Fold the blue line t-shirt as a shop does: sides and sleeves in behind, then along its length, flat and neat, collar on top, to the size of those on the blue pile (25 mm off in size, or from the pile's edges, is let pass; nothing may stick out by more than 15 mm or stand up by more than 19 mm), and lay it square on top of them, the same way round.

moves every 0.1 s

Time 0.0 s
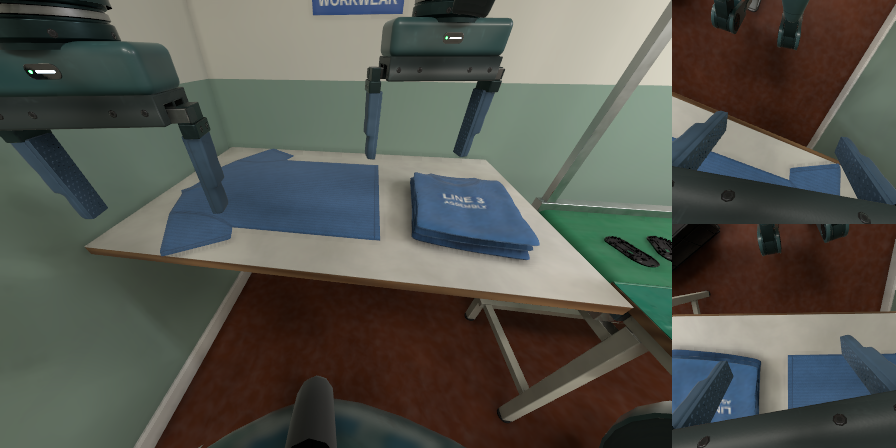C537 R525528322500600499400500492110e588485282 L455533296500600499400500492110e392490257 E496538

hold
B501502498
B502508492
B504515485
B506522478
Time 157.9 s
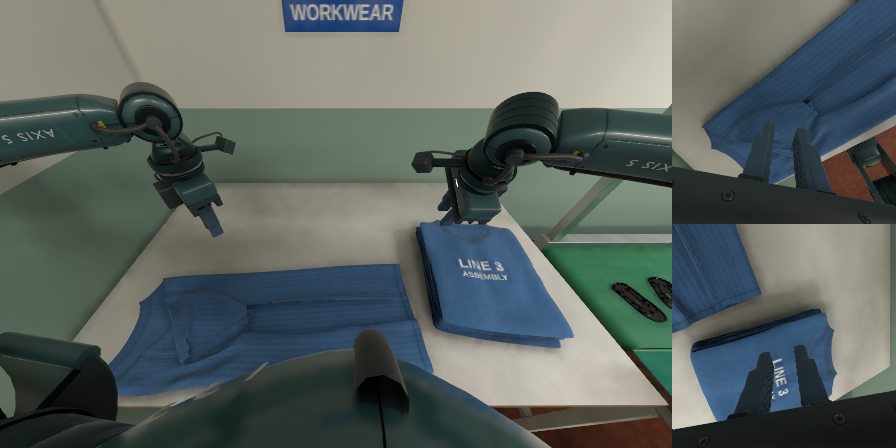C544 R554577334505593536504463593023e616522274 L439581327500600500570500428020e379523281 E508544

L500498497
hold
hold
hold
hold
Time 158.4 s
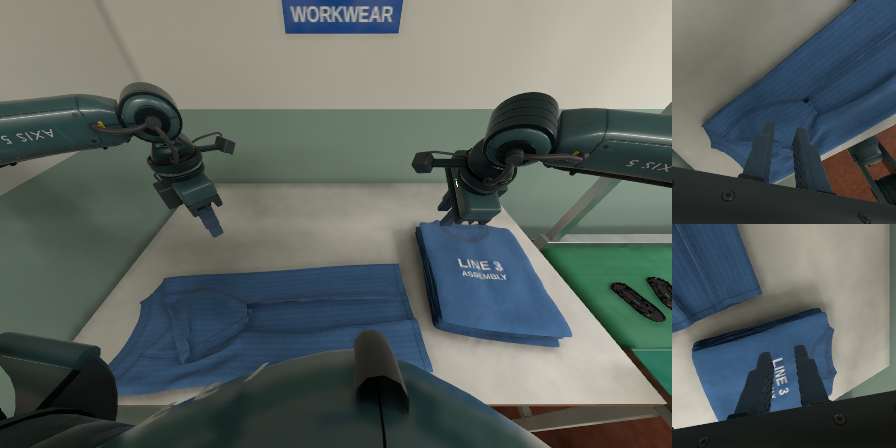C544 R554577334505593537504463593023e616522275 L439580327500600500570500428020e379523282 E508544

R500501499500501500500 L502501500500499500503
R501504497499504502500 L514505503500496500500
R501509494497508503504 L527510506500492500500
R502511492496510504500 L533513507500490500500
R501512491496510504503 L534513507500489500504
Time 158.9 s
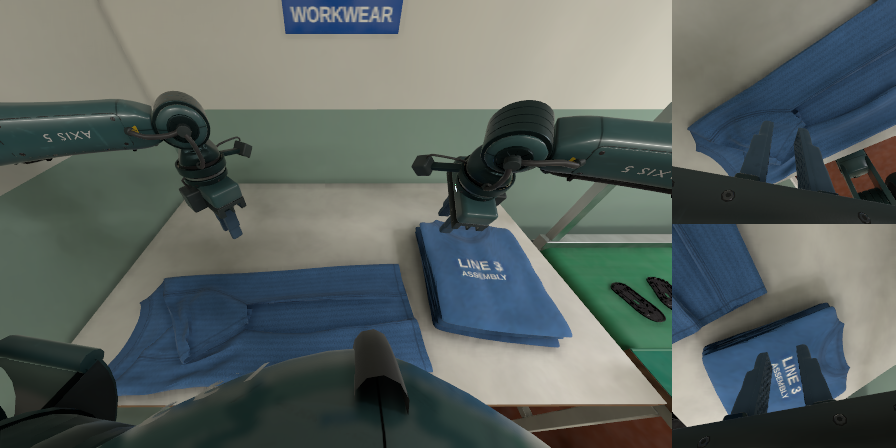C544 R554580331505594533515467593027e616524275 L448584329500600500576500436023e385522290 E508544

R501511490497509504500 L533512507500489499500
R501511490497510504500 L533512507500490499503
R501512490496510504500 L533513506501490500500e527495522
R500513489496510504505 L534513506501490500500
R500513488497510504500 L534513506500490499500
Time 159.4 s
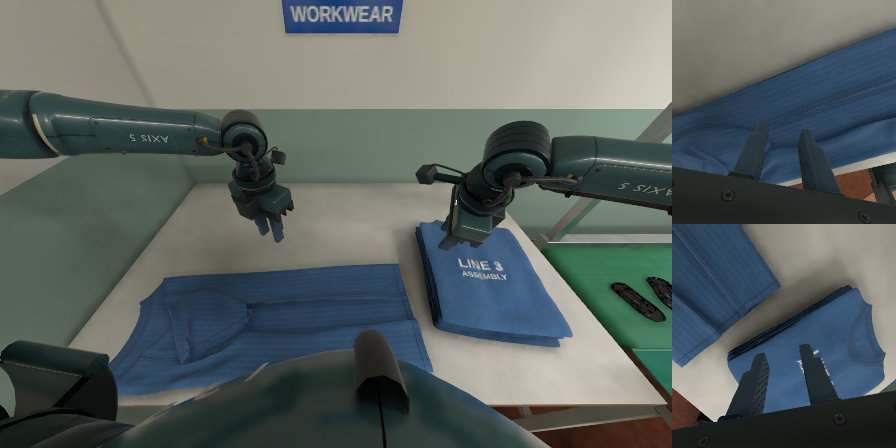C544 R554586326504597526534474590033e618527274 L466591333499600500588501452030e400519303 E508544

R500513488497510504500 L533513505500489499505
R501513489496509504500 L533513506500489500500
R501513488496509504504 L534513506500490500500
R500514487496510504500 L534513505500490499500
R499514487497511504500 L533513505501490499500
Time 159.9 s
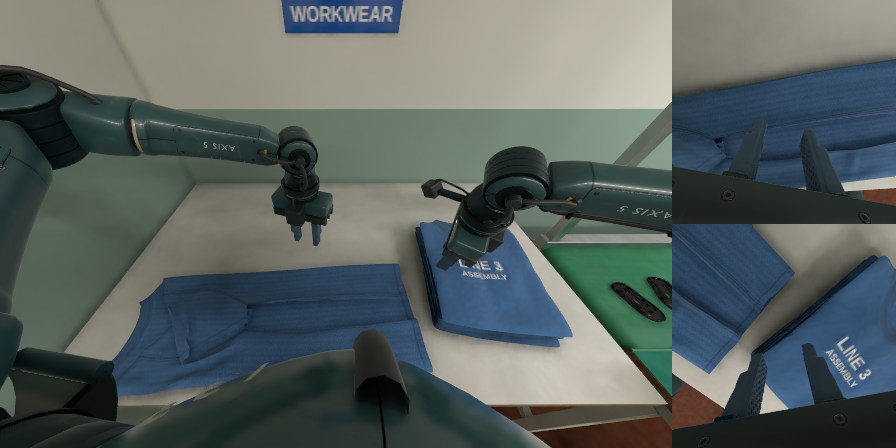C544 R555593319501598519552483584037e620531272 L484598336500600499595500470035e416522313 E508544

R499514487497513503500 L533513505501492500500
R500515486497515502500e501503499 L534513505500493500503e534504510
R499515485497516502500 L534513504500493500500
R497515485497516502500 L534514503500494500500
R496517484497517501500 L535514502500494499500
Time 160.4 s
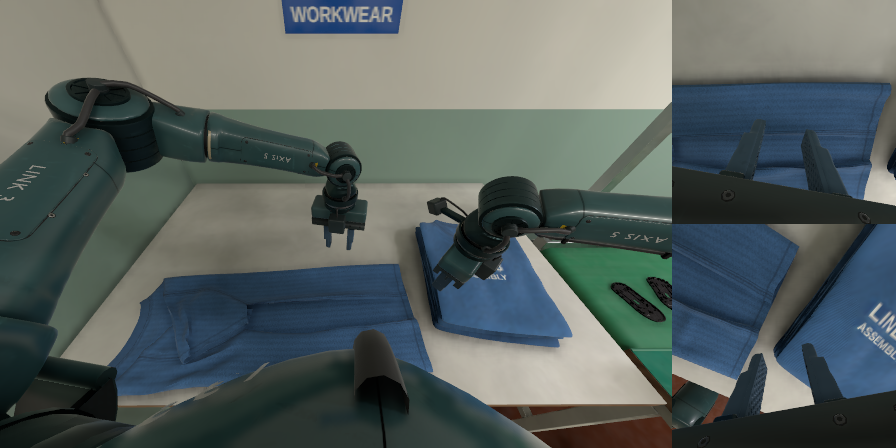C543 R554601311501599513574490567037e620534272 L503606338499600500599501484038e435526318 E508544

R496517483497517501500 L535514502500494499500
R495517481497517502500 L534514502500494500500
R494517481497517502500 L534514501501494500500
R493518481496516502500 L535513500501494499500
R492518480496516502500 L535514500500494499500
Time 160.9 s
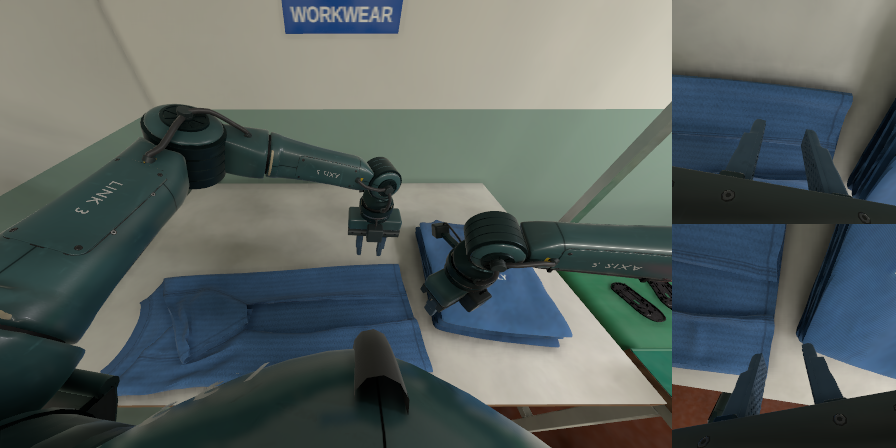C543 R551611302502600506591496541037e619540273 L521613339500600500600500495038e454533319 E508544

R491518479497517502500 L535514500500493500500
R491519479497517502500e496510504 L535514500500493500500
R491519479497517502500 L534514499500494500500
R491518480497516501500 L532514499500495500500
R495511487498509501500 L520509499501497500500
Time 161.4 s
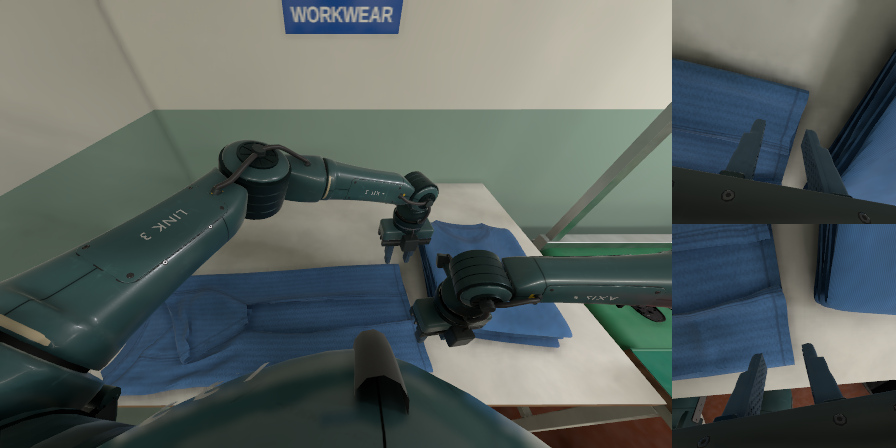C544 R546621290500600500599499511037e618546275 L540621339499600499600501507038e474542313 E508544

hold
R499500500500500500500
R499500500
hold
hold
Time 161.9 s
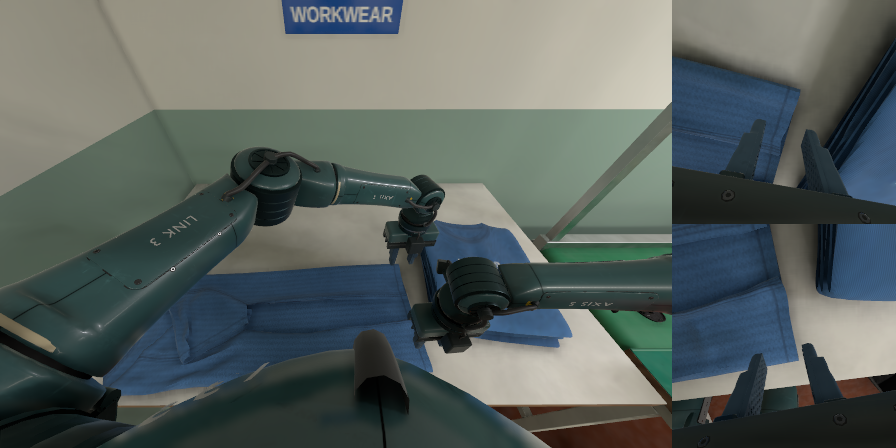C544 R546622289500600500600500508037e617547275 L542622339500600500600500508038e476543313 E508544

hold
R500507500500500501500 L500507501500499501500
R500513499500500503500 L499513501500499502500
R500515498500500504500 L499516500499500503500
R499514498500500503500 L498514500499501503500
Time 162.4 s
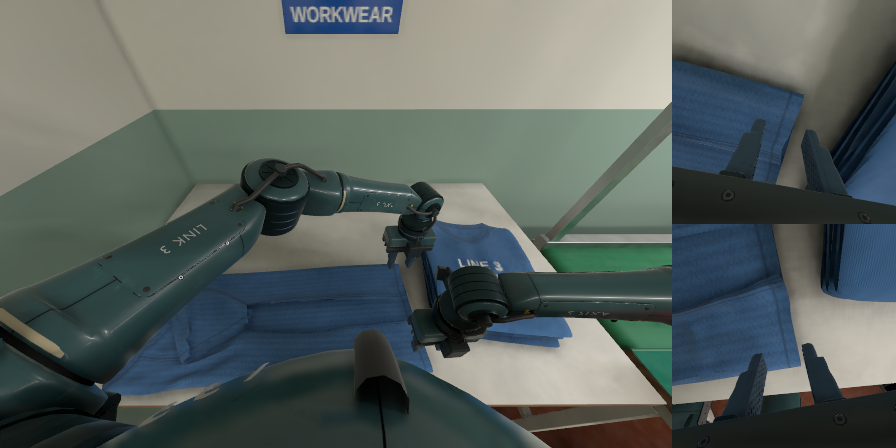C544 R546627288496600500600504508037e618550273 L541627339496600499600504508038e478546311 E508544

R499513498500500503500 L498513501500500503500
R499512499500500503500 L498513501500500503500
R500511499500500503500 L499511500500500504500
R499510499500500503500 L499510500500500503500
R500509500 L500509500500500502500
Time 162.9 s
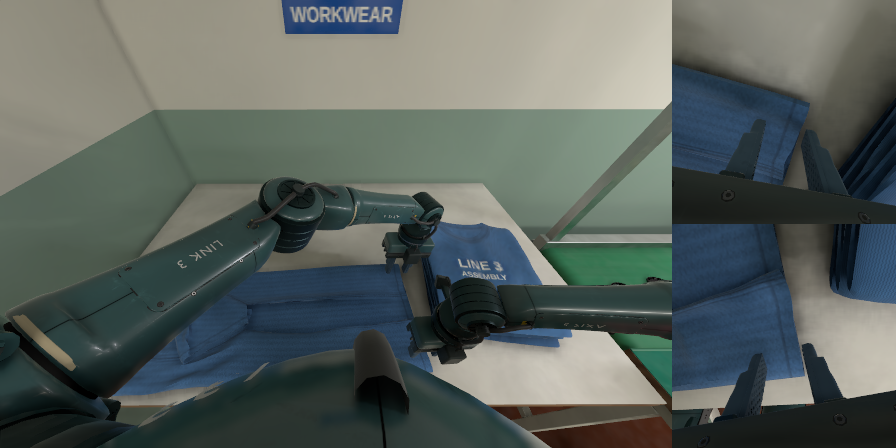C543 R545633288491600499599509508037e619553271 L540633340491600499599509508038e483551308 E508544

R500508501 L500509500
R500508500 L500508500
R500507500 L500507500
R499506500 L500506500
R499505500 L500505500500500500497
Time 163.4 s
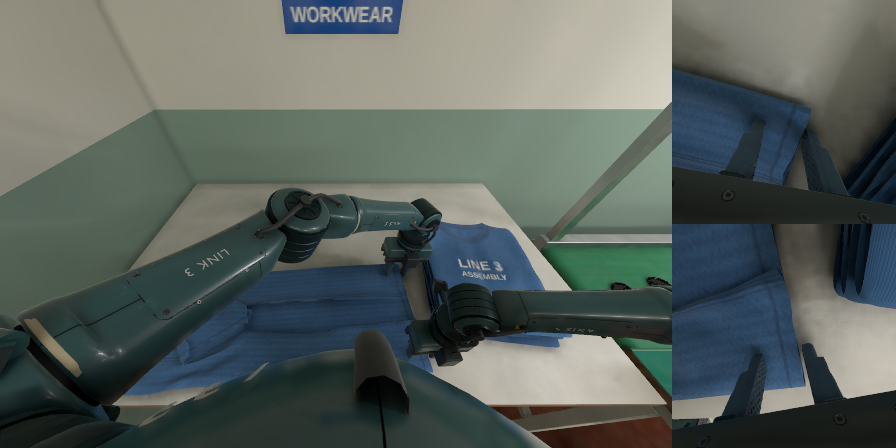C544 R545637288491600499599509508037e619555271 L540637340490600499599510508038e485555306 E508544

L500502500500500500496
hold
L500500500500500500503
hold
hold
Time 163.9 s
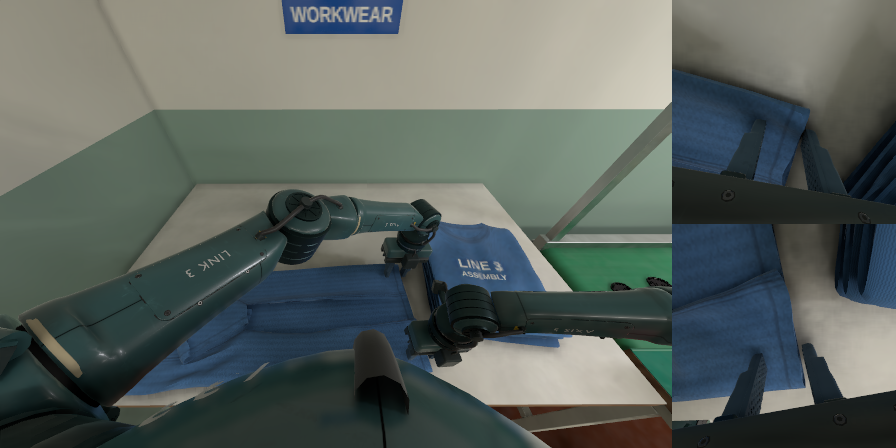C544 R545637288491600500599509508037e619556271 L541637340490600499599510508037e485555306 E508544

hold
hold
R500502500 L500502500
R500503500 L500503500
hold
R500501500 L500501500
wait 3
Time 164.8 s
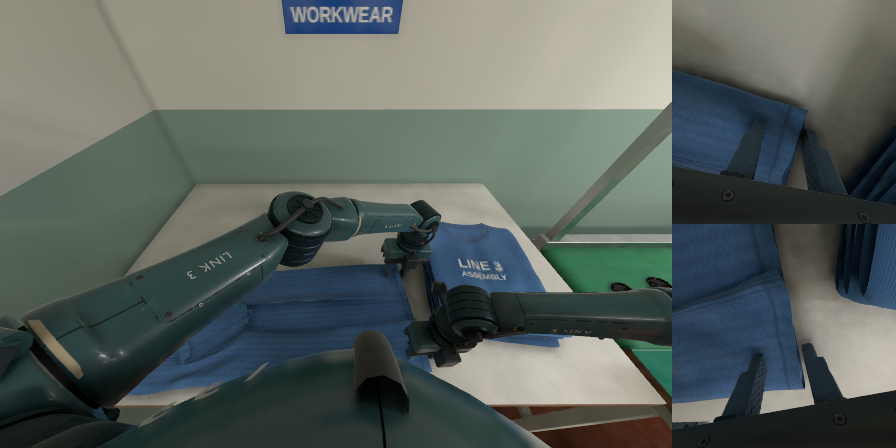C543 R545638288491600500599509508037e619556271 L541638340490600499599510508037e485556305 E508544

R500501500500500500497 L500501500500500500497
R500501500500500500494 L499501500500500500493
R499501500
R499501500500500500496 L499500500500500500497
R499501500 L499501500
